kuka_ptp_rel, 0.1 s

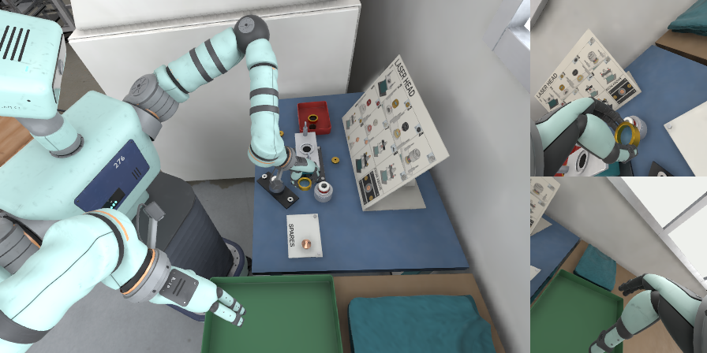R joints 118 71 -77 117 -125 99 -136, 480 -139 351, 0 0 -100, 100 0 0, 81, tips 13 -10 103, 18 89 104, 3 90 105. L joints 110 69 -113 122 -147 89 -84, 496 258 131, 0 0 -100, -78 -62 0, 34, tips 13 -14 104, 17 -61 105, 3 -60 105. Torso joints 226. Base. Camera 636 -160 801, -32 48 -82, 91 41 -11

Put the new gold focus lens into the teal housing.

L: PTP_REL {A1 1.90, A2 4.60, A3 -0.50, A4 1.46, A5 0.93, A6 -0.30, A7 -3.49}
L: GRIP(19.3)
